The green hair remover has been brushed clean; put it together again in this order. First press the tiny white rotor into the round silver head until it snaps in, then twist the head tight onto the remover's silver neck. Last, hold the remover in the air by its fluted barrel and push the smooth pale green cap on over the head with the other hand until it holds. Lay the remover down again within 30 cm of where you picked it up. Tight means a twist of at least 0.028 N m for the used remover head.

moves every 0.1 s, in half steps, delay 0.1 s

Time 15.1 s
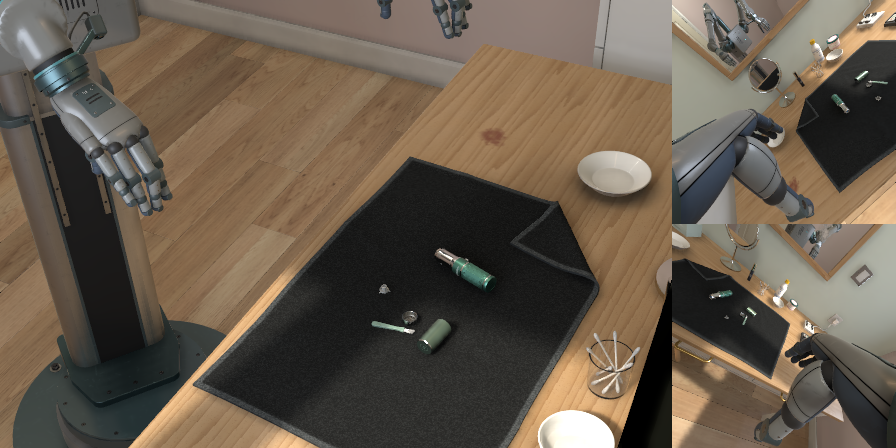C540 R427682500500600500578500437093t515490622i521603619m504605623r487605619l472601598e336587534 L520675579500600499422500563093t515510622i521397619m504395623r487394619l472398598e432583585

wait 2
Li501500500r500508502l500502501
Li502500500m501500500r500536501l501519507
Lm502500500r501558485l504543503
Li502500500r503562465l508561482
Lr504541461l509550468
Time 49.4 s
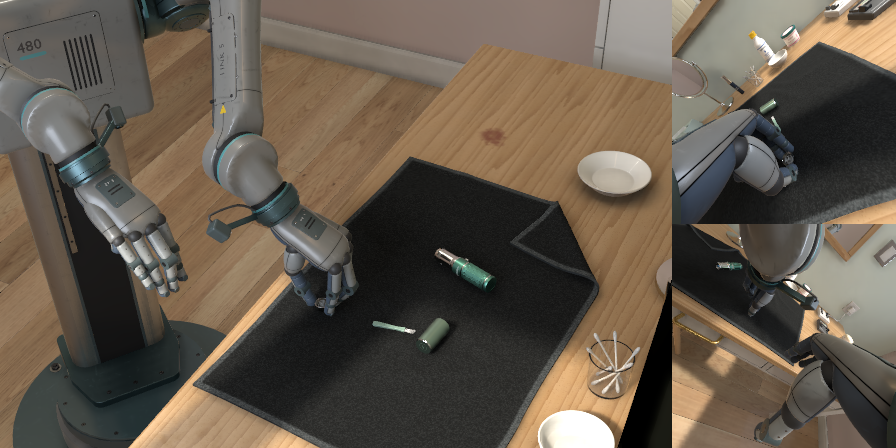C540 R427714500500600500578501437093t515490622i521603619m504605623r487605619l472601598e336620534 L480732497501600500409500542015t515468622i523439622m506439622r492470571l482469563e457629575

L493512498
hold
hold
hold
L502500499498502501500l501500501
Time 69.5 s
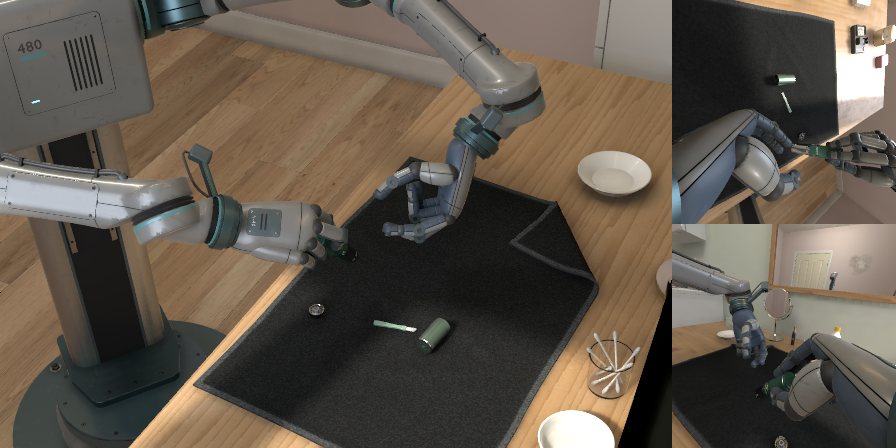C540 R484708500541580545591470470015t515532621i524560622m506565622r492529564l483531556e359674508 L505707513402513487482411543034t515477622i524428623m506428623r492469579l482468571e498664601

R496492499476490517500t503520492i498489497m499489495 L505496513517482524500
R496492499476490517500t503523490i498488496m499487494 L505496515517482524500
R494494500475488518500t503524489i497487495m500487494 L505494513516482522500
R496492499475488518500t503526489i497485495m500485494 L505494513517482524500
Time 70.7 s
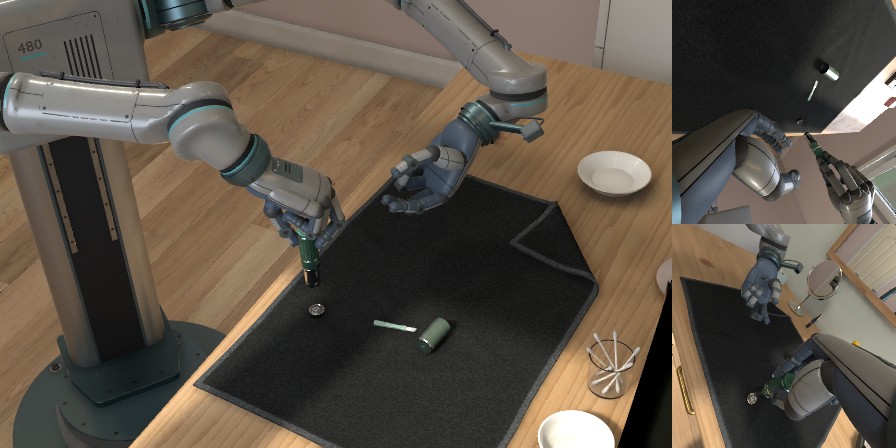C540 R479706498498600498600502503013t516533621i523558622m505564622r492529564l483531556e372657518 L508702520416480450519402507034t515477622i524428623m506428623r492469579l482468571e501667614

R501528502
R500524500t501526489i498487496 L500500500500500500500
R500512500
hold
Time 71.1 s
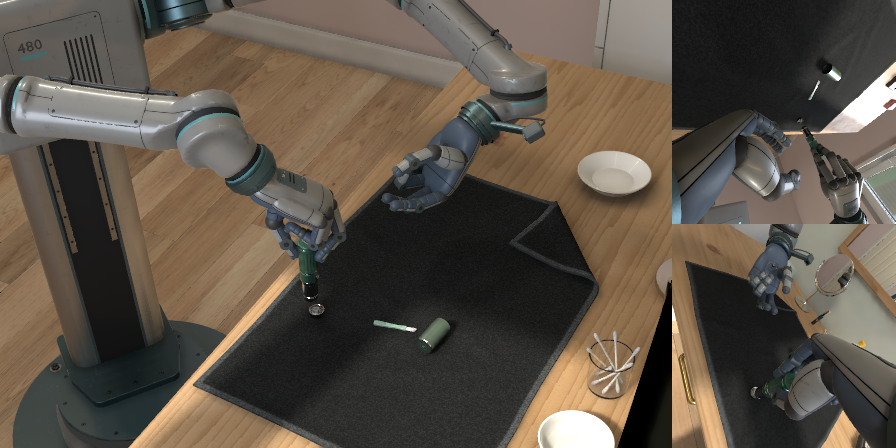C540 R479711498497600496600504505013t515533621i524558622m505564622r492529564l483531556e373658518 L508702520417479449521402506034t515477622i524428623m506428623r492469579l482468571e501667614

hold
hold
Rt504527488i497490497
Rt504529487i498491497m500480492
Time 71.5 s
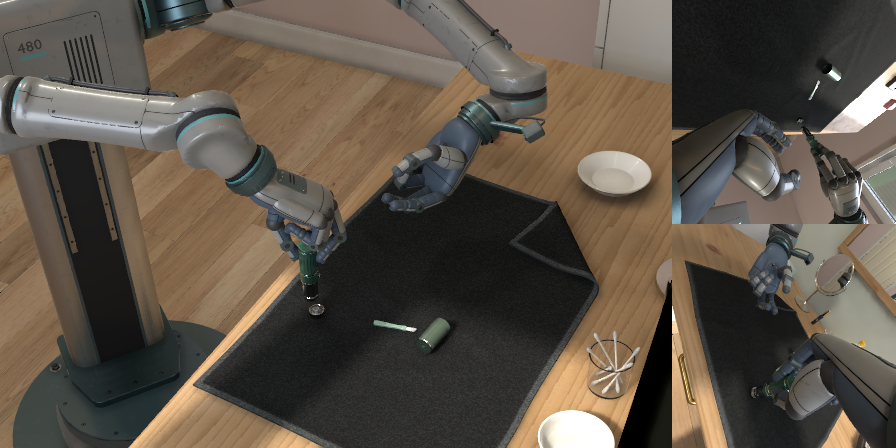C540 R479711498497600496600503505011t513533621i523553621m505565622r492529564l483531556e373658518 L508702520417479449521402506034t515477622i524428623m506428623r492469579l482468571e501667614

R502504499498500501500
R506514500497500503500
R509520501t505528487i498493497m500478490
R510518503499500503500
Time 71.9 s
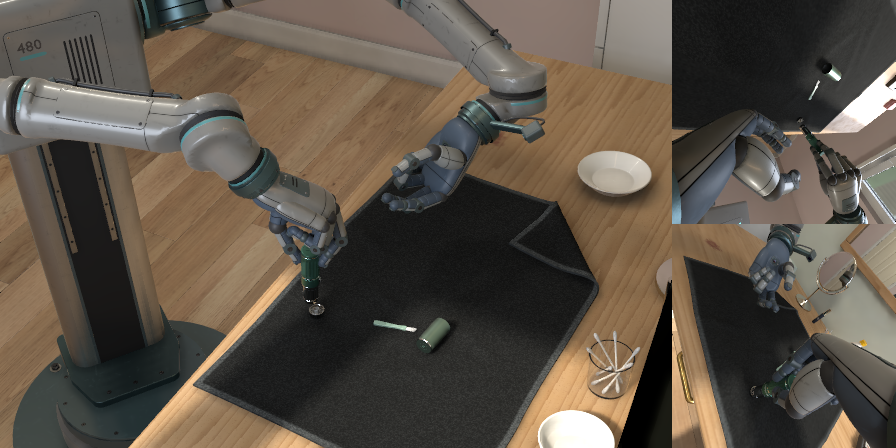C540 R480713498495600495600505505009t514534621i523552620m505565623r492529564l483531556e375659519 L508702520417479449521402506034t515477622i524428623m506428623r492469579l482468571e501667614

R504512501
hold
hold
hold
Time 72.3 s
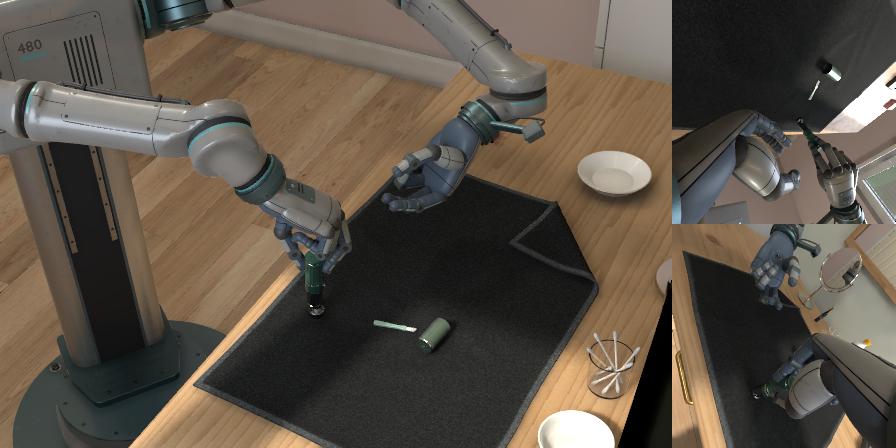C540 R480715498495600494600506504009t514534622i523552620m505565623r492529564l483531556e376660520 L508702520417479449521402506034t515477622i524428623m506428623r492469579l482468571e501667614

R501500485495500498500t503524490i499496499m501482492
R502500470489500493500t503521491i499498499m501483492
R502504463487500494500t503519493i499499500m500484493
R503510467489500493500t502516494i500501500m498485494
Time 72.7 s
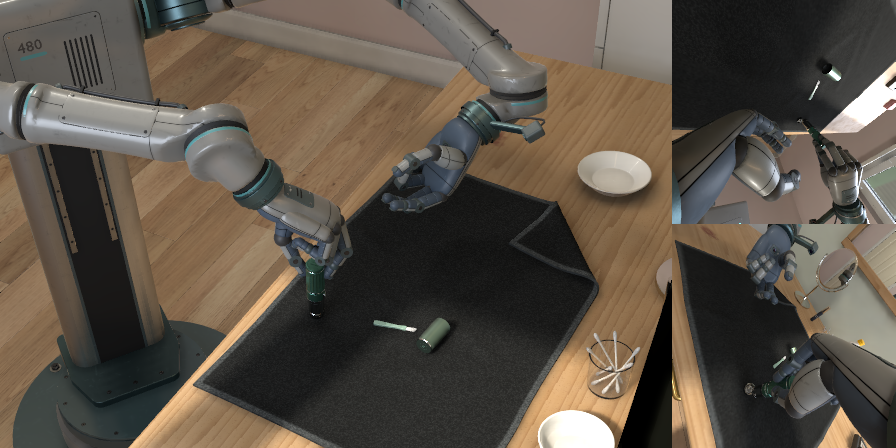C540 R481715493498599488600503504009t515535622i523552620m507565623r492529564l483531556e375660519 L508702520417479449521402506034t515477622i524428623m506428623r492469579l482468571e501667614

R503518480492500496500t501515495m498486494
R500520494t500514495i500501500
R500512500t499513495
R500504500t499512495m500487494
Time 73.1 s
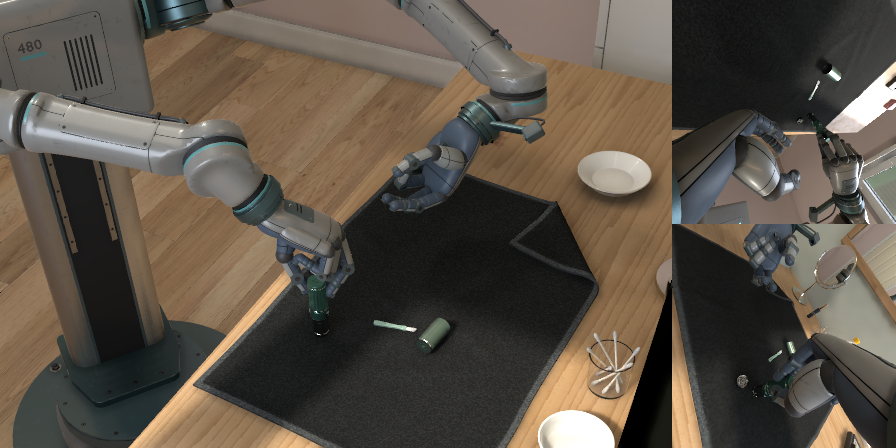C540 R481718490499599485600501504009t516535622i523554621m506565623r492529564l483531556e375662519 L508702520417479449521402506034t515477622i524428623m506428623r492469579l482468571e501667614

Rm500487495
Rt499512496
hold
Rt498512496i500501500
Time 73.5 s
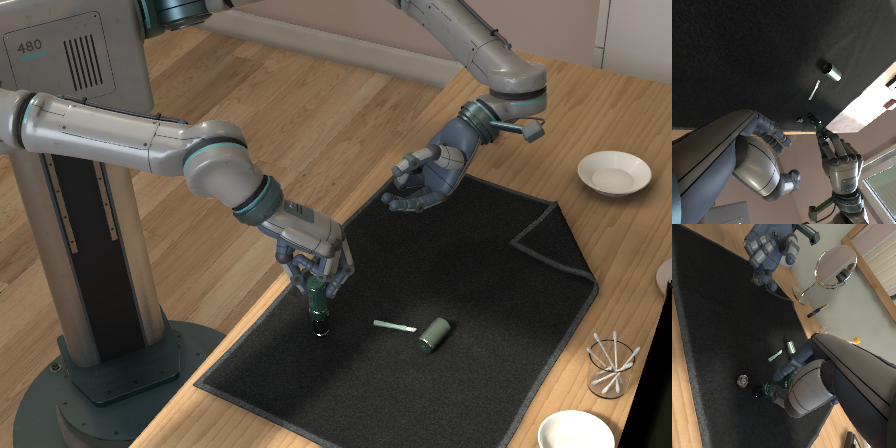C540 R481719490499599485600501504010t516535622i523554621m506565623r492529564l483531556e376662519 L508702520417479449521402506034t515477622i524428623m506428623r492469579l482468571e501667614

Rt499509497m500490496
Rt500503499i500501500m500496499
Rt500499500m500501500r500500501
Rt500497500i500503501m500503500r500501500
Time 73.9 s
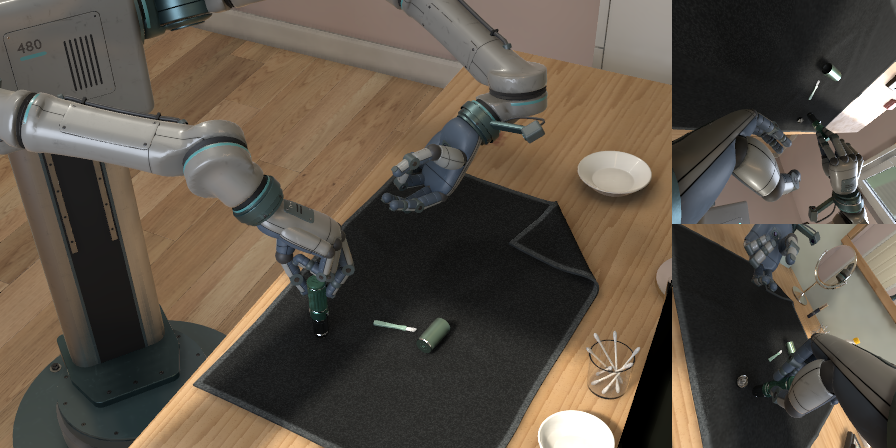C540 R481719490499599485600501504011t516534622i523555621m506566623r492529564l483531556e376662519 L508702520417479449521402506034t515477622i524428623m506428623r492469579l482468571e501667614

Rt500495500i500505502m500505500r500500499
R500500500t500491500i500513502m500508500r500500503l500500502
Rt500494500i501511501m500504500r499500503l500500505
Ri501508501m500499500r499501510l499500508
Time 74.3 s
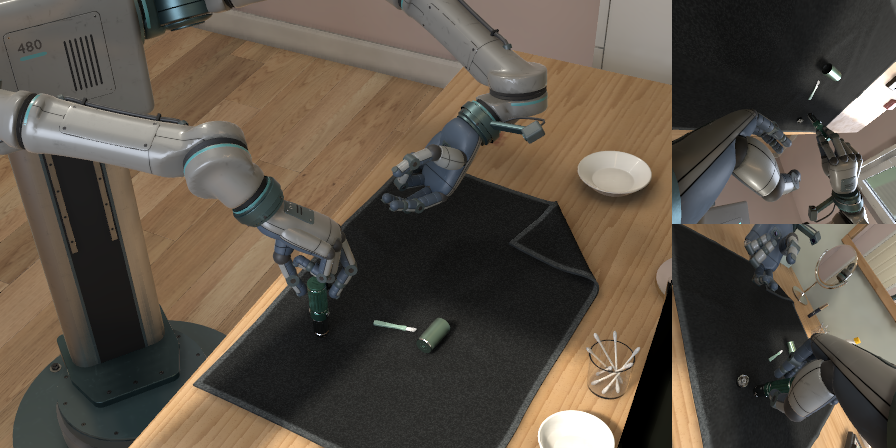C540 R481719490499599485600501504028t515526622i523565623m506573624r492529567l483531558e375662519 L508702520417479449521402506034t515477622i524428623m506428623r492469579l482468571e501667614

Rl500501510
Ri500502499m501497499r499501506l500501508
Rr500501503l500501504
Rr500501503l500501502
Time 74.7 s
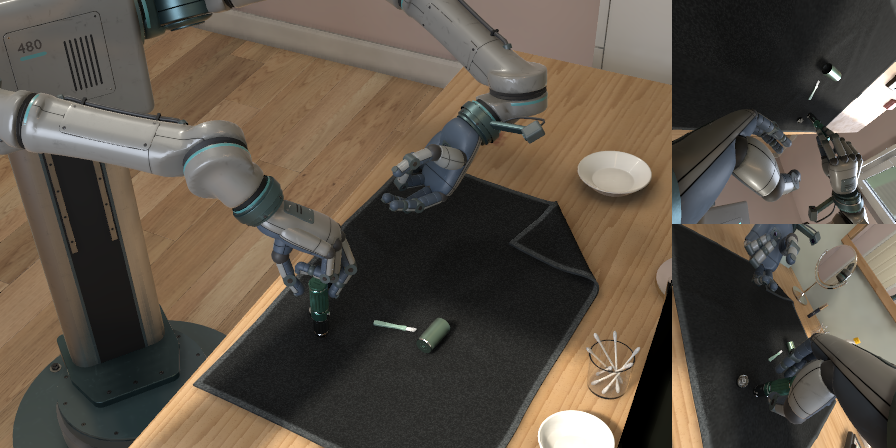C540 R481719490499599485600501504028t515525622i524569623m506569623r491530576l482532567e375662519 L508702520417479449521402506034t515477622i524428623m506428623r492469579l482468571e501667614

R500498500l500501502
R500498500502500499500
R500498500504500499500l500500503
R499500498506500500500l500500501
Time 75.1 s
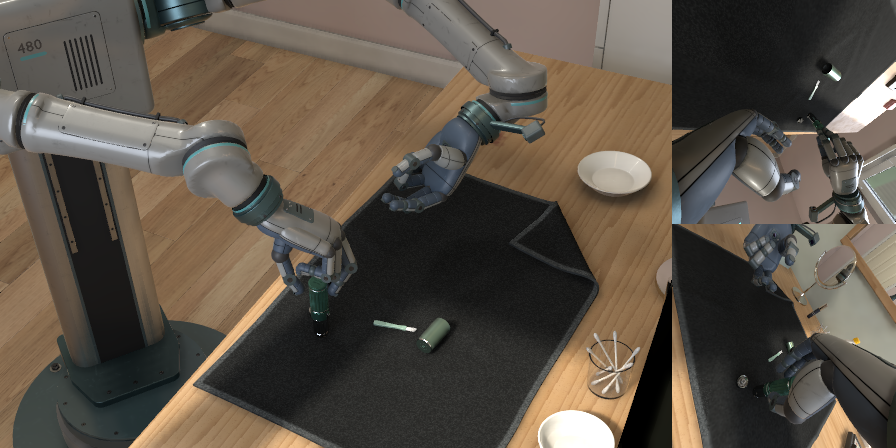C540 R481718490500599486600501504029t515525622i524569623m507569622r492531578l482533569e375662519 L508702520417479449521402506034t515477622i524428623m506428623r492469579l482468571e501667614

R501500496509500501500l500500501
R500500494511500500500l500500501
R500500494513500500500
R500500494513500500500
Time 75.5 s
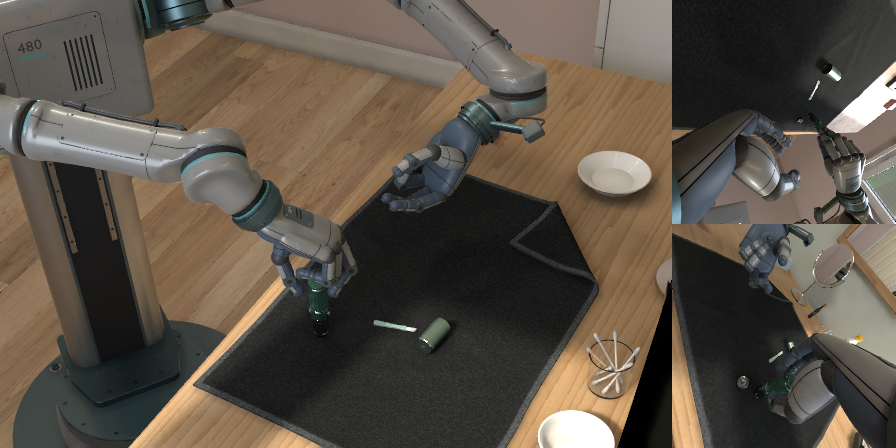C540 R481718489500600494600501504029t515525622i524569623m507569622r492531578l482532570e377665519 L508702520417479449521402506034t515477622i524428623m506428623r492469579l482468571e501667614

R500498494510500498500
R498500494506500500500
R499500496504500501500
hold
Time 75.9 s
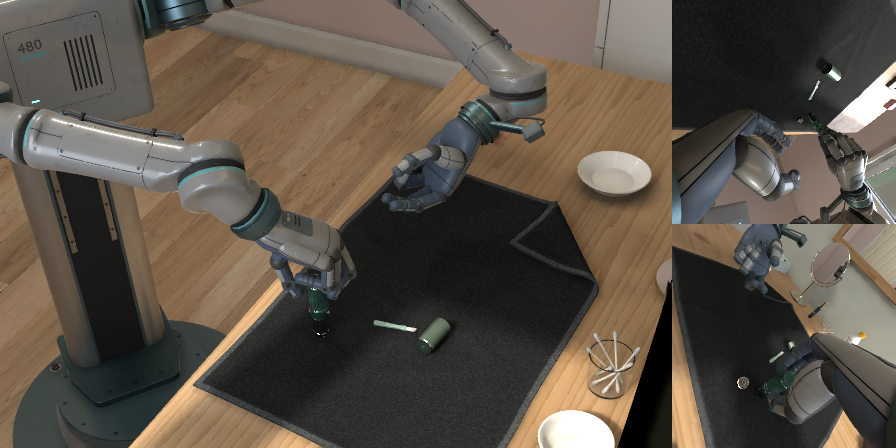C540 R481718488500600500600500504029t515525622i524569623m507569622r492531578l482532570e378668520 L508702520417479449521402506034t515477622i524428623m506428623r492469579l482468571e501667614

hold
hold
hold
Rt500505500i500498500m500496500
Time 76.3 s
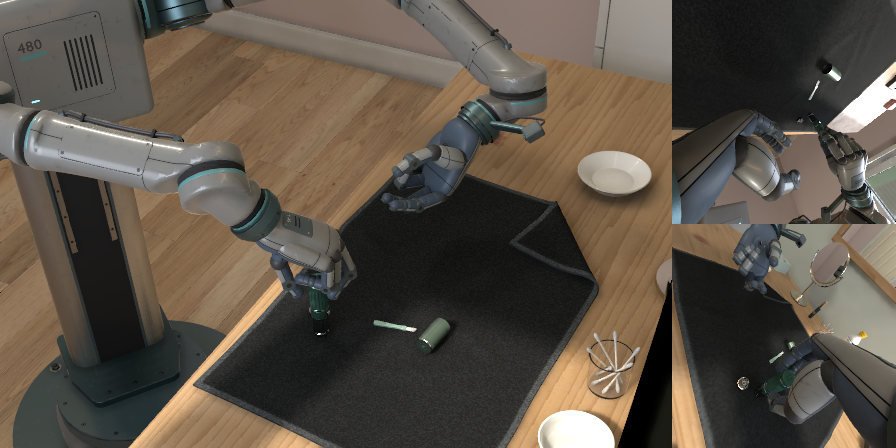C540 R481718488500600500600500504029t515525622i524569623m507569622r492531578l482532570e379668520 L508702520417479449521402506034t515477622i524428623m506428623r492469579l482468571e501667614

hold
Rt500505500m500496500
Ri500498500
hold
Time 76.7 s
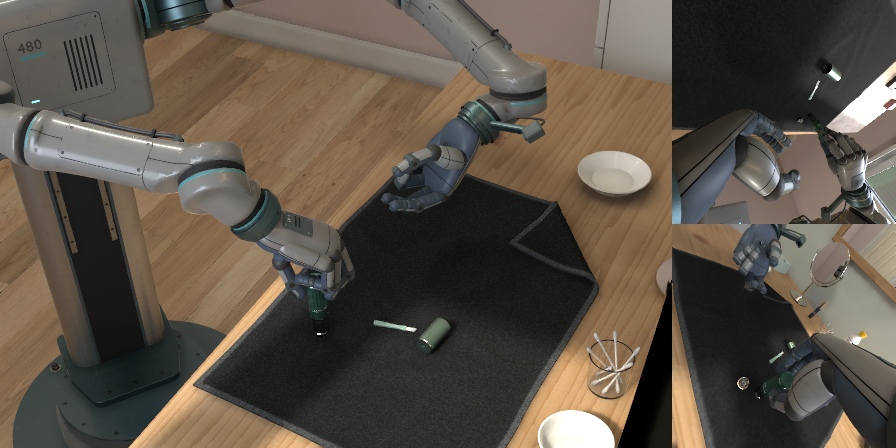C540 R481718488500600500600500504021t516530622i523567623m507565623r492531578l482532570e379668520 L508702520417479449521402506034t515477622i524428623m506428623r492469579l482468571e501667614

Rt499500500i500498500m499500500
Ri500498500
hold
Rt501513496i499497499m500494498r500500498l501500499
Rt502519493i499494499m500490497r500499496l502499496
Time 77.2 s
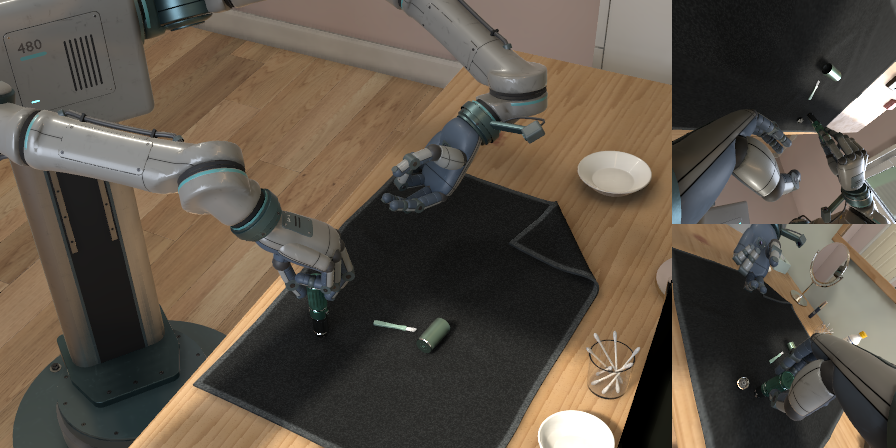C540 R481718488500600500600500504020t515530622i523565623m506566623r492531578l482532570e379668520 L508702520417479449521402506034t515477622i524428623m506428623r492469579l482468571e501667614

Rt502516494i499495499m500492497
Ri499493499m500491497r500499496l502499496
Rr500499496l501499496
Rt500511497i499494499r500499496l501499496
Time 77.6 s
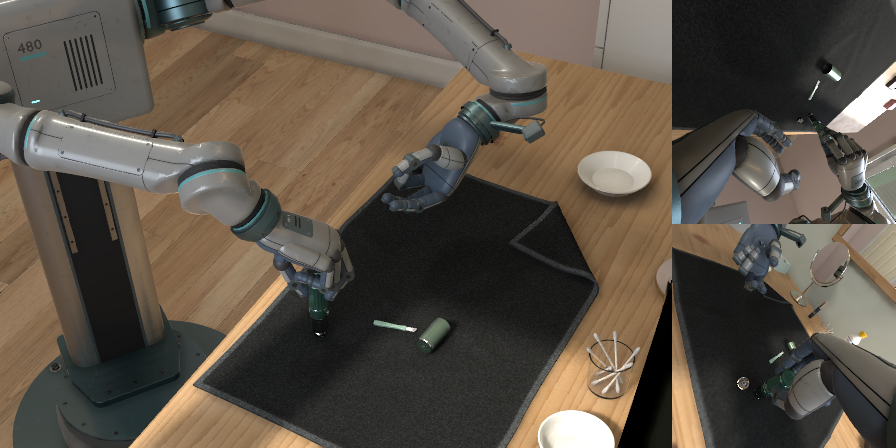C540 R481718488500600500600500504016t516534621i523565623m506565623r492530574l483531566e379668520 L508702520417479449521402506034t515477622i524428623m506428623r492469579l482468571e501667614

Rt500510497i500495499m500492497r500499496l501499496
R500498500t500508498i500497499m500495498r500499496l501500496
R500488500t500507498i500499500r500499496
R501476502t500505499i500500499m500497499r500499496
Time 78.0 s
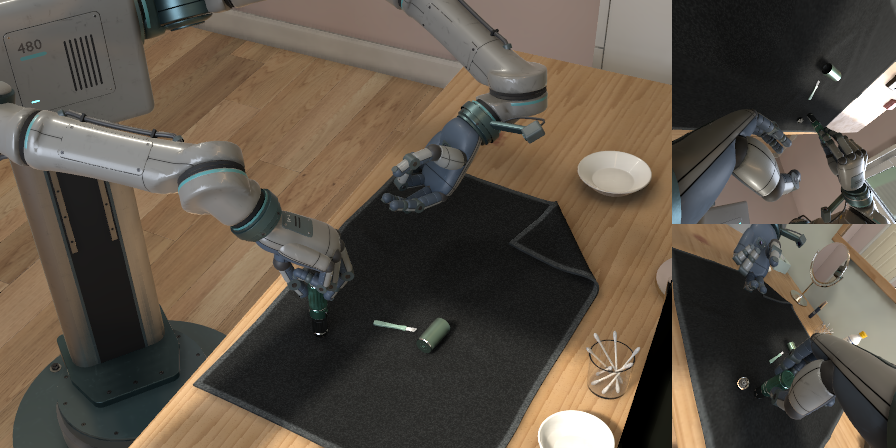C540 R481718488500600500600500504017t515533622i524564623m506564623r492529571l484530561e379668520 L508702520417479449521402506034t515477622i524428623m506428623r492469579l482468571e501667614

R498478513t500504499r500500496l500501499
R496486525t499502499m500497499r500500498l500501501
R494494530t500505498m500496498r500501498
R495500532502500499500t500509497i499497500m500494498e476490487
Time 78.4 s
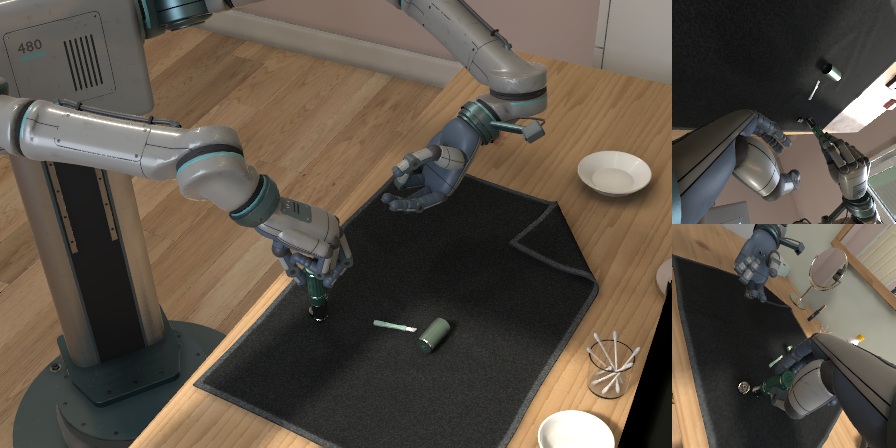C540 R481714492500600500600500504018t515532622i524565622m506565623r492529567l483531559e375663518 L508702520417479449521402506034t515477622i524428623m506428623r492469579l482468571e501667614

R496506525t501516494i499494499m499491496r500501498
R497506516t502521491i499491498m499488495r499500497l501500499
R498504507t502519492r499500496
Rt502517493m500489496l500500498
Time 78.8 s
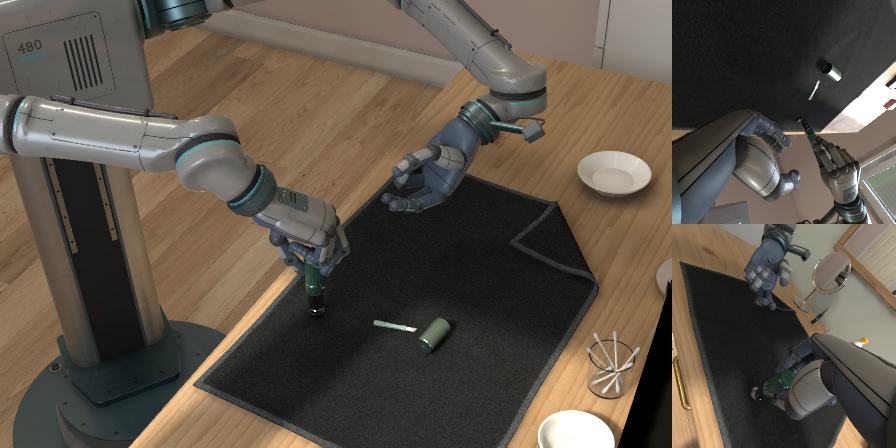C540 R480715497500600501600500504015t515534621i524564622m506564622r492529566l483531559e373662517 L508702520417479449521402506034t515477622i524428623m506428623r492469579l482468571e501667614

Rt501516494r500500497
Ri498493498
Rt501515494
Rt501514495i499494499m499490496
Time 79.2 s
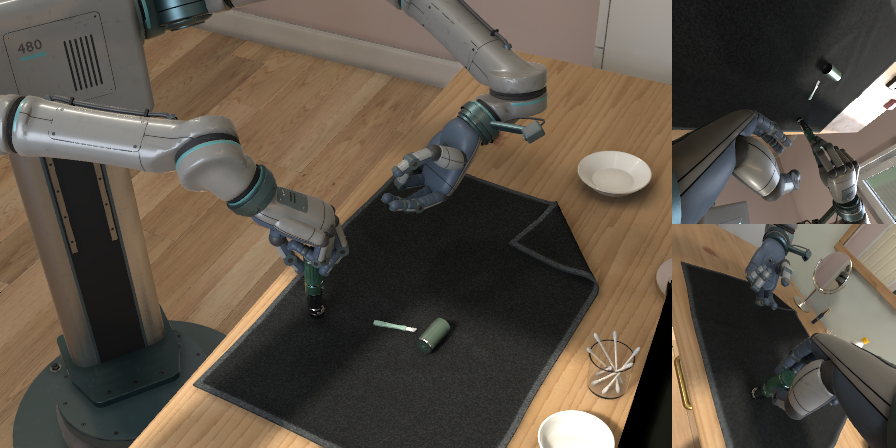C540 R480715497500600501600500504016t515534621i524564622m506564623r492529564l483531557e373663517 L508702520417479449521402506034t515477622i524428623m506428623r492469579l482468571e501667614

Rt501513496m499491497
hold
Rt501512496i499495499m500492497
Rt501511496i499496499m501494497
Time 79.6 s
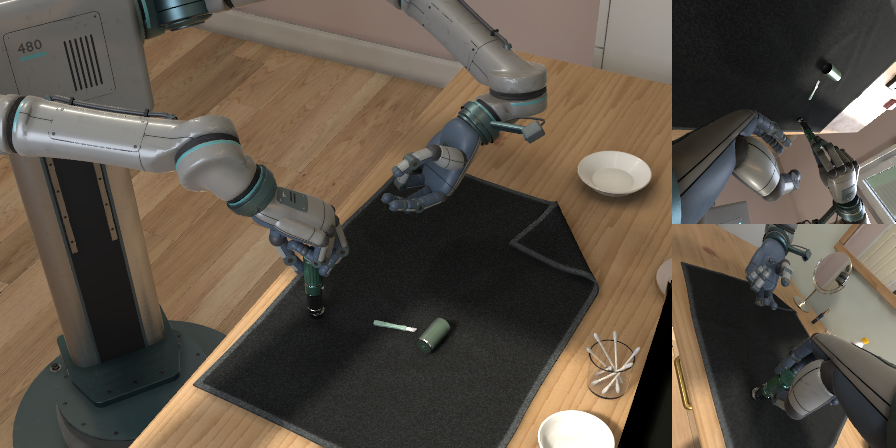C540 R480715497500600501600500504016t515533622i524564622m505564623r492529564l483531557e373663517 L508702520417479449521402506034t515477622i524428623m506428623r492469579l482468571e501667614

Rt500508497i499498499m501495498
Rt500506498m500496498
R501500502502500499500m500495498
R501500502506500498500t500509497i500496499m500493497
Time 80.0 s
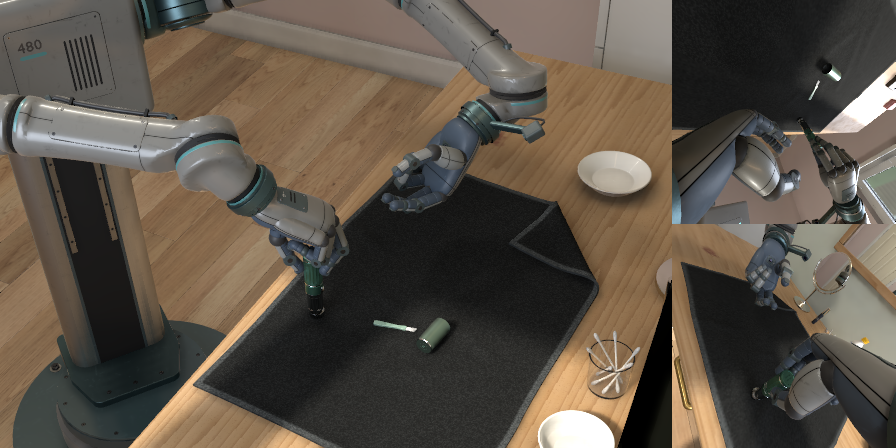C540 R480715497500600501600500504017t515533622i523565622m506565623r492529564l483531557e373663517 L508702520417479449521402506034t515477622i524428623m506428623r492469579l482468571e501667614

Rt501515495i499494499m500491497
Rt501516494i499493499m499490496
Rt501517494
Rt501515495
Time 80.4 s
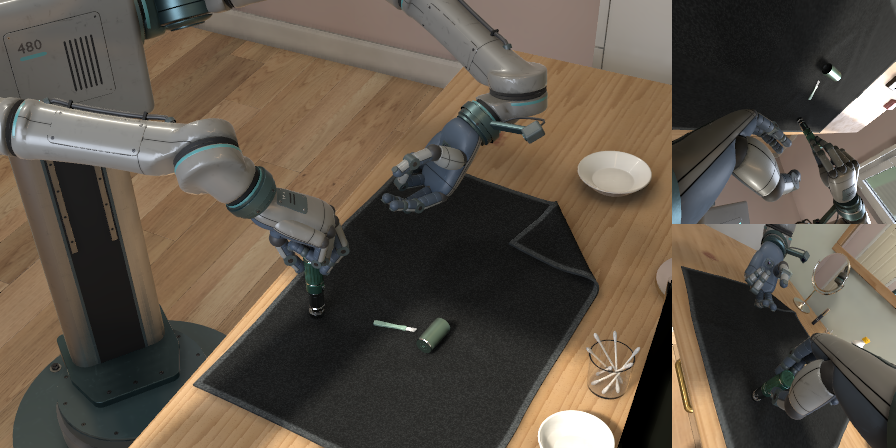C540 R480715497501600503600499504016t515533621i523564622m506564622r492529564l483531557e373663517 L508702520417479449521402506034t515477622i524428623m506428623r492469579l482468571e501667614

Rt501512496i500495499m500492497
Rt501510497m500493498
Rt500508497i500497499m501494498
R500502500503500501500t500506498i499498499m500495498
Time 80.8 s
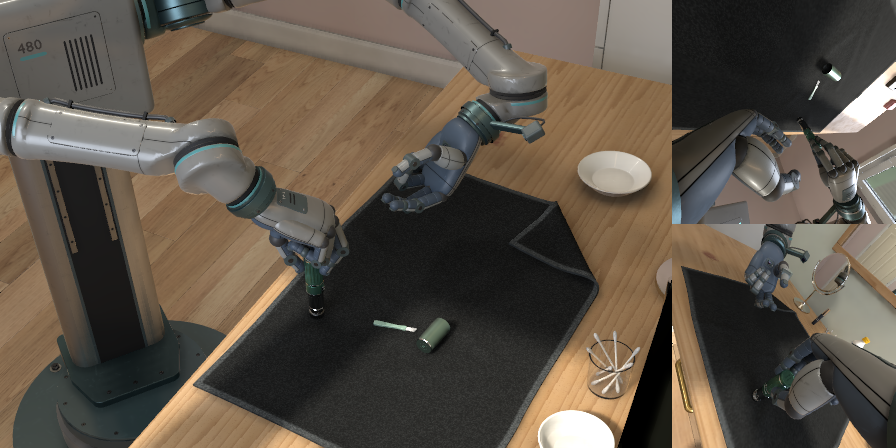C540 R480715497501600503600499504016t515533622i524564623m506564622r492529564l483531557e373663517 L508702520417479449521402506034t515477622i524428623m506428623r492469579l482468571e501667614

R500502500503500503500t500505498
R500502500t500506498
R499502498t501510497i500497500m500494498l501500501
Rt502516494i499494499m500492497
